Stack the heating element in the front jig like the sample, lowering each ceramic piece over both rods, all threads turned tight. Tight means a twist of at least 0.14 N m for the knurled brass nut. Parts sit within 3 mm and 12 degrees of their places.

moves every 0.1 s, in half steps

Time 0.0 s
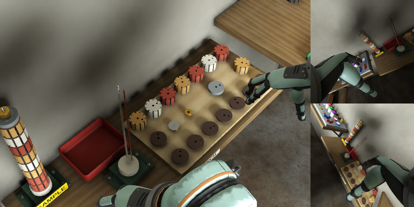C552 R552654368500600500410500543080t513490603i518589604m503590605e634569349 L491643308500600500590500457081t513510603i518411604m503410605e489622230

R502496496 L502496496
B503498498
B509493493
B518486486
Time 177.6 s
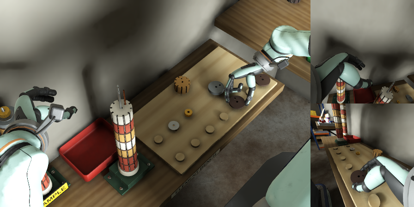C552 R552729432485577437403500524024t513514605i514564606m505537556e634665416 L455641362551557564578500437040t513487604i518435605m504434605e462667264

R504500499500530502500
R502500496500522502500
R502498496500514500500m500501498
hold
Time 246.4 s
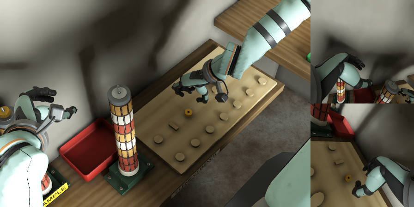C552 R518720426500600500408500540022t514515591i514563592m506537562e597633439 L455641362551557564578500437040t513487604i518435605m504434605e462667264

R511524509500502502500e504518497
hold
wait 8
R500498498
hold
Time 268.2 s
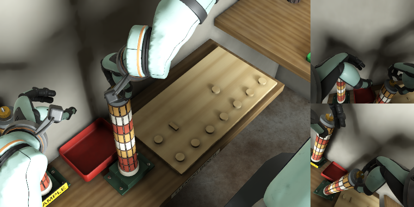C552 R478655380500600500441500581008t514524590i515553592m505537553e545581405 L455641361551557564578500437040t513487604i518435605m504434605e462667264

hold
hold
R502496498500496500500t501509496i502491495
R502498498500488500500t500503499i500497499
R502498500500456500500t500499500i500501500
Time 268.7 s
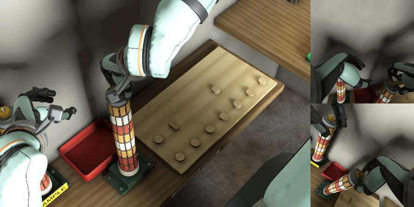C552 R478655380500600500439500579008t514524590i515553592m505537553e546582406 L455641361551557564578500437040t513487604i518435605m504434605e462667264

R502498500500424500500t500498500
R504498502500410500500t500498500i500502500
R502498502500406500500t500497500i500502499
R500498500500408500500t499496500i499504500
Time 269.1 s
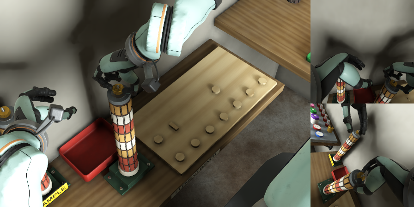C552 R478655380501600501403500525012t515522591i515555592m505537553e555593421 L455641362551557564578500437040t513487604i518435605m504434605e462667264

R500496500498408500500t499496500
R500496500498406500500t499498500
R502498498498406502500t500501500m500499504
R502498498498408502500m500499506
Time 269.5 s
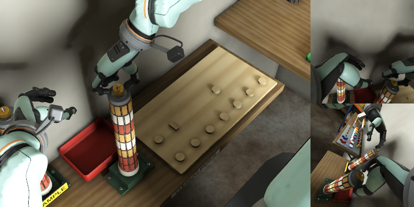C552 R477655379500600501410501456016t514518591i514558592m505537554e560605428 L455641361551557564578500437040t513487604i518435605m504434605e462667264

R500498500500408500500m500499507
R500498498500406500500m500500505
R502498496500406500500m500500504
R502496496500406500500
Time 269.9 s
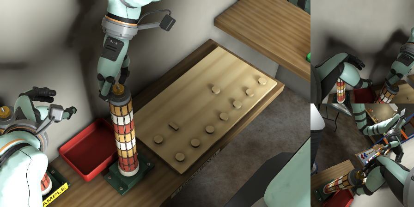C552 R477655379500600501461501408015t514520591i514558592m505536561e552616424 L455641362551557564578500437040t513487604i518435605m504434605e462667264

R502496496500414500500
R504496497500448502500
R504498499500482500500
hold
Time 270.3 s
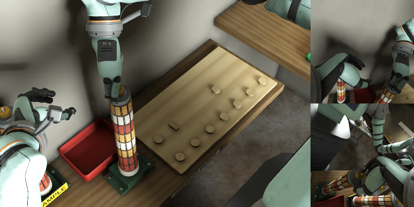C552 R477655379500600499502499400014t514520591i514558592m505536562e544618416 L455641361551557564578500437040t513487604i518435605m504434605e462667264

R506496501
Rt501503500i501497500
Rt501505500i501494500
hold
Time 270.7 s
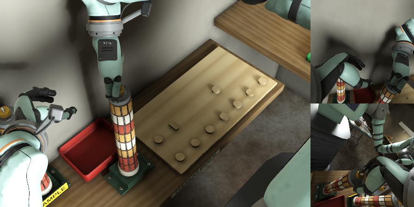C552 R477655379500600500502500400011t514522591i515556592m505536562e544617416 L455641361551557564578500437040t513487604i518435605m504434605e462667264

Rt500502500i500494500
Rt500498499i500499499
Rt500503498i501495497m500500499
Rt501509496i502491495m500500497
Rt501512495i502489494
R504496501500506502500m500500497
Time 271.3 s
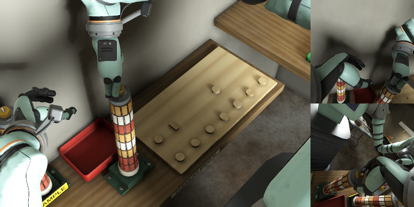C552 R477655379500600500502500400008t515524590i515552591m505536560e544617416 L455641361551557564578500437040t513487604i518435605m504434605e462667264

R504498501502540500500t501512495i502488494m500500497
R504498502500576500500
R504498502500590502500m500500497e558482550
R504498502500594502500
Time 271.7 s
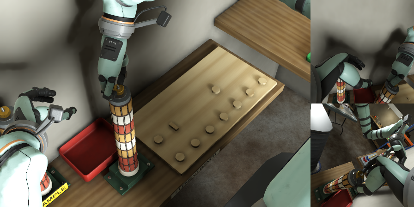C552 R477655379500600501456501410008t514524590i515552592m505536557e554615425 L455641361551557564578500437040t513487604i518435605m504434605e462667264

R504498501498594500500
R502498498498594500500m500500498
R502498498500594502500
R504498499500594502500
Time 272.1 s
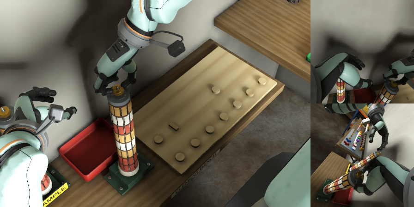C552 R477655380500600500407500463007t514524590i515552592m505536554e560602428 L455641361551557564578500437040t513487604i518435605m504434605e462667264

R504498501500594500500m500501499
R504498501500594500500
R502498498502594500500
R502498500502594500500
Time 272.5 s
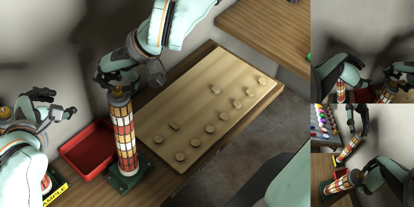C552 R478655380500600499405500533008t514524590i515552592m505537553e554589419 L455641361551557564578500437040t513487604i518435605m504434605e462667264

R502498498502596500500
R504498499502588498500
R504498501502554498500
R502498500502520500500
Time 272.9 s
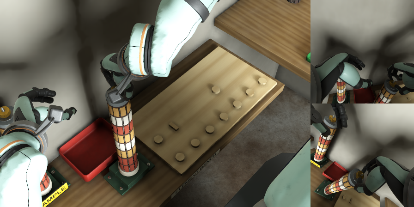C552 R478655379500600499438500578008t514524590i515552592m505537553e546580405 L455641361551557564578500437040t513487604i518435605m504434605e462667264

R502498500502504500500
R504498501
hold
Rt501507497i501492497
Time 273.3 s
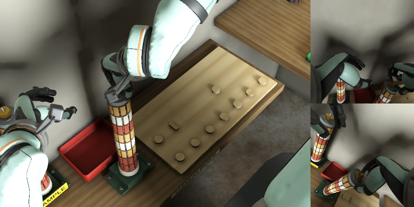C552 R478655380500600500441500581008t514524590i515552592m505537553e545580404 L455641362551557564578500437040t513487604i518435605m504434605e462667264

R502498498500496500500t500501500i500498500
R502498500500478500500t500499500i500501500
R502498502500444500500t500498500i500502500
R502498502500418500500t500497500i500502499
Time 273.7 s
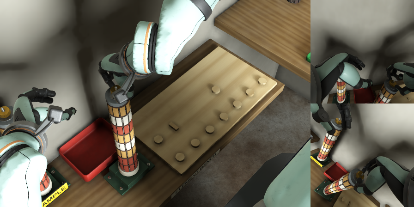C552 R478655379500600500431500572009t514523591i515554592m505537553e548583410 L455641361551557564578500437040t513487604i518435605m504434605e462667264

R502498502500410500500t500497500i500502500
R502498502500408500500t499496500i499503500
R502498500498406500500t499496500
R500496498498406500500t500499500i500503500m500500503
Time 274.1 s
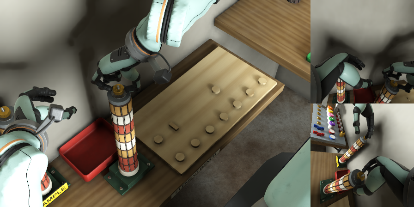C552 R478655380501600500400501502016t514519591i514557592m505537553e558595424 L455641362551557564578500437040t513487604i518435605m504434605e462667264

R500496500500408502500t500501500m500500505
R500498500498408502500m500500505
R500498500498406500500m500500505
R500496498500406500500m500500504
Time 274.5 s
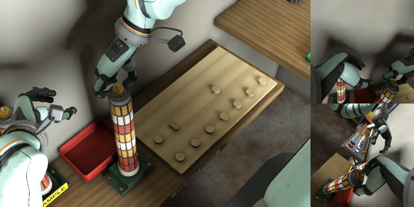C552 R477655380501600500423501437016t514519591i514559592m505537559e559608428 L455641361551557564578500437040t513487604i518435605m504434605e462667264

R502498498500406502500
R502498496500406502500m500500502
R505496495500406500500
R504496497500422500500
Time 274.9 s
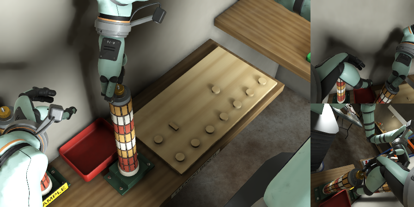C552 R477655379500600500475500403016t514519591i514559592m505537562e548617420 L455641361551557564578500437040t513487604i518435605m504434605e462667264

R502498498500460500500
R504498499502488500500
R506496501
hold
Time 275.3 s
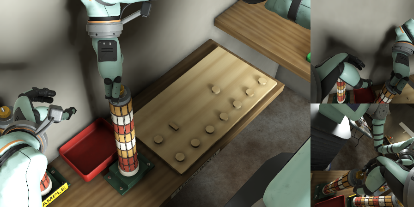C552 R477655379500600500503500400016t514519591i514559592m505537562e545617416 L455641361551557564578500437040t513487604i518435605m504434605e462667264

Rt501505500i500495500
hold
Ri501494500
Rt500498500i501494500
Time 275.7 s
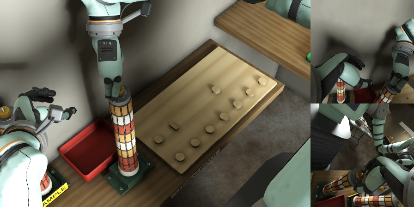C552 R477655379500600500503500400010t514523591i515554592m505537562e544617416 L455641361551557564578500437040t513487604i518435605m504434605e462667264

Ri501496500
Rt500502498i500496497
Rt501509496i501493495m500500497
Rt501514495i502490494
R504498501500516500500t501511496
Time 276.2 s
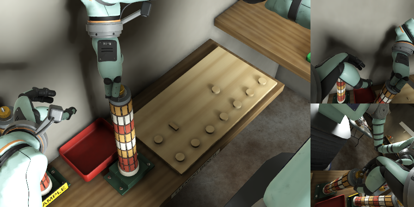C552 R477655379500600500502500400008t514523590i515552591m505537561e544617416 L455641361551557564578500437040t513487604i518435605m504434605e462667264

R504498501500552500500t501512495i502488494m500500497
R504498502500582500500t502512495
R504498502500592502500m500500497
R504498501500594502500
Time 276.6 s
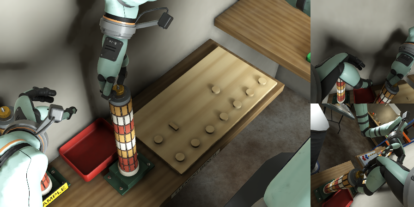C552 R477655380500600501451501413008t514524590i515552592m505537557e554615425 L455641362551557564578500437040t513487604i518435605m504434605e462667264

R504498501500594500500m500500498
R504498499500594500500
R504498499500594502500m500500498e509438495
R504498499498594502500
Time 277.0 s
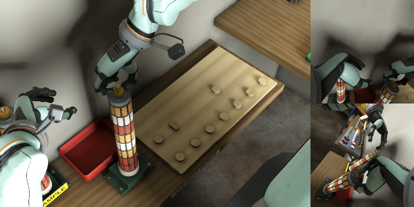C552 R477655380501600501405501468008t514524590i515552592m505537555e560602428 L455641361551557564578500437040t513487604i518435605m504434605e462667264

R504498501498594502500
R502498500500594500500m500501498
R502498498502594500500
R502498498502594500500
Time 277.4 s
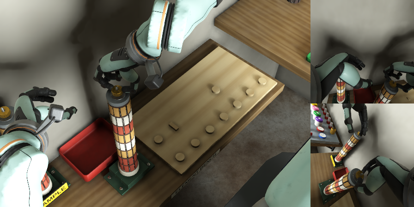C552 R478655380500600499404500529008t514524590i515552592m505538553e554590419 L455641362551557564578500437040t513487604i518435605m504434605e462667264

R502498498502596498500
R504498499502580498500
R504498499502542500500
hold
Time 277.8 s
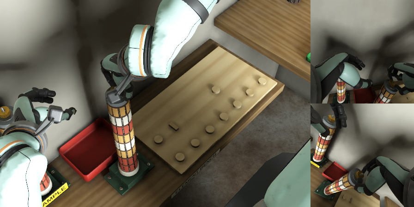C552 R478655379499600499439500579008t514524590i515552592m505538552e546581406 L455641361551557564578500437040t513487604i518435605m504434605e462667264

R504498502502502498500
hold
hold
hold
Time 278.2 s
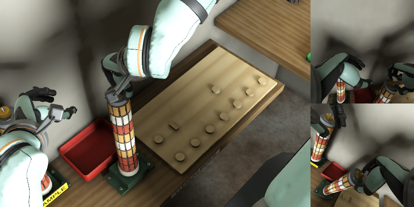C552 R478655380500600500441500581008t514524590i515552592m505538552e545581405 L455641362551557564578500437040t513487604i518435605m504434605e462667264

R502498498500496500500t502507497i502492496
R502498500500488500500t500501500i500498500
R502498502500456500500t500499500i500501500
R502498500498424500500t499498500i499502500
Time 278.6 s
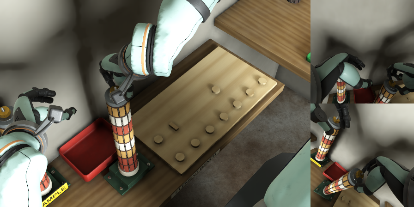C552 R478655379500600500434500575009t514524591i515553592m505538552e547584409 L455641361551557564578500437040t513487604i518435605m504434605e462667264

R502500502498410500500t499497500i500502500e547550575
R502498502500408500500t499497500i500503500
R502496498500408502500t499496500i499504500
R500496498500408502500
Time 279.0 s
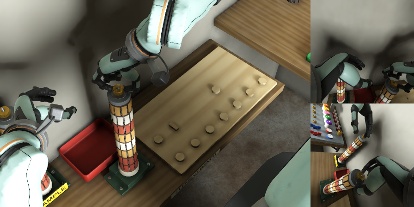C552 R478655380501600501401501516013t513521591i514556592m505538552e557594424 L455641362551557564578500437040t513487604i518435605m504434605e462667264

R500498500498408500500t500499500m500499503
R500498500498406500500t501501500i500501499m500500505
R500496500498406500500m500500505
R500498498500408500500m500500505
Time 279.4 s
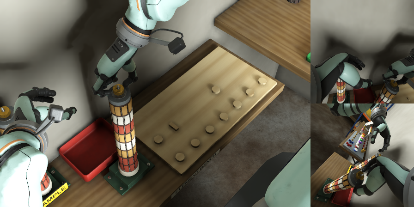C552 R477655380501600501415501448016t513519591i514558592m505537556e559607428 L455641361551557564578500437040t513487604i518435605m504434605e462667264

R502498496500408502500m500500504
R502498496500406500500m500499504
R502496496500406500500
R502496496500412500500
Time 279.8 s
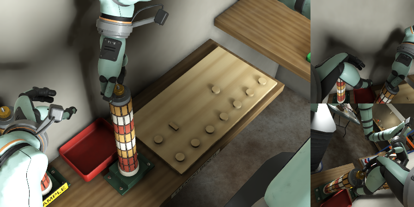C552 R477655379500600500470500405015t514520591i514559591m505537561e549617421 L455641361551557564578500437040t513487604i518435605m504434605e462667264

R504498497500446500500m500500501
R504498499e486508484
hold
hold
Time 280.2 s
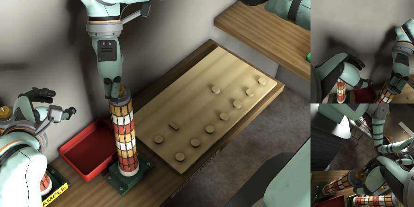C552 R477655379500600499502499400015t514520591i514559591m505537562e545618416 L455641361551557564578500437040t513487604i518435605m504434605e462667264

hold
hold
Rt501505500i501495500
hold
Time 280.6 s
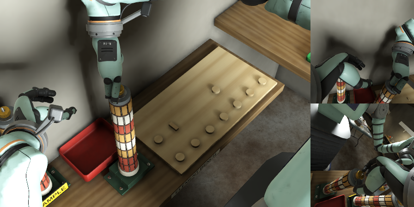C552 R477655379500600500502500400015t514520591i514558591m505537562e544618416 L455641361551557564578500437040t513487604i518435605m504434605e462667264

Ri501495500
Rt500498500i500495500
Ri500499500
Rt500503498i500496498m500500499
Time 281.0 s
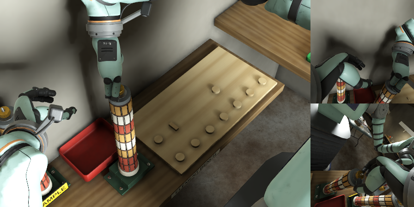C552 R477655379500600500502500400011t514521591i515553592m505537562e544618416 L455641361551557564578500437040t513487604i518435605m504434605e462667264

Rt501509496i502492495m500500497
Rt501512495i502489494
R504496501500520500500i502490495m500500497
R504496501500560500500t501512495i502488494m500500497
R504496502500586502500t502508497i502492496
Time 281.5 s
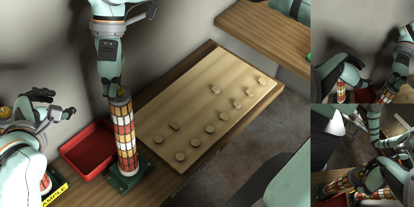C552 R477655379501600500481501402008t514524590i515552591m505537558e549618420 L455641361551557564578500437040t513487604i518435605m504434605e462667264

R506498503500592502500t501506498i501492497m500500497
R504498501500594500500t502508497i502491496
R502498500500594500500t502509496i502490495m500500498
R502498500500594502500t502510496i502489495m500500498
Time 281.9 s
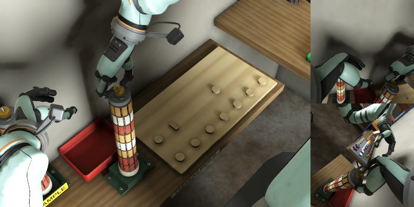C552 R477655380501600501427501432008t514524590i515552591m505537556e559610428 L455641362551557564578500437040t513487604i518435605m504434605e462667264

R504498499500594502500t502512495i502488494m500500498
R504498499500594502500m500501498
R504498499500594502500
R504498499500594500500
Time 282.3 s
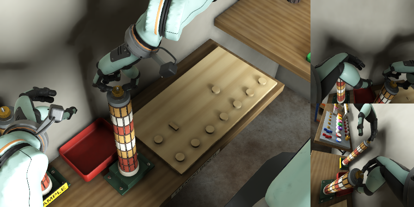C552 R478655380500600500400500506008t513524590i516552592m505538553e558596425 L455641361551557564578500437040t513487604i518435605m504434605e462667264

R502498500500594500500
R502498500502596500500
R504498499502596500500
R504498499502572500500
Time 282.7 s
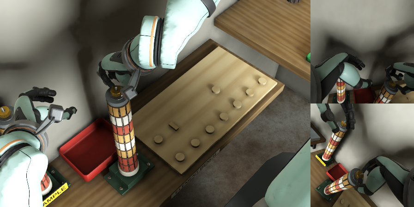C552 R478655380500600499429501571008t513524590i516552592m505538553e548585410 L455641361551557564578500437040t513487604i518435605m504434605e462667264

R502498500504534499500
R502498500502510498500
R504498501t503510496i501490495
Rt504511495i502488494
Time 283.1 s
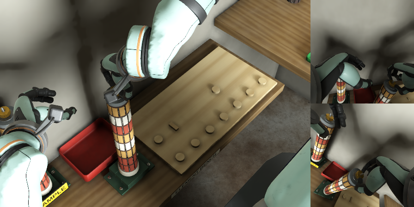C552 R478655380500600500441500581008t513524591i516552592m505538553e545582406 L455641361551557564578500437040t513487604i518435605m504434605e462667264

R502498500502498500500t502506498i501494497
R502498498500494500500t499500500i500499500
R502498498500472500500t498499500i499501500
R502500500500438500500t498498500i499502500
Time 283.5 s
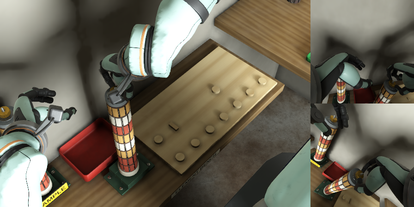C552 R478655379500600500437500578009t513524591i516553592m505538553e546584408 L455641361551557564578500437040t513487604i518435605m504434605e462667264

R502498502500416500500t500497500i500502500e545548574
R502498502500408500500t500497500i500503500
R502496502500408500500t500496500i500503500
R502496500498408500500
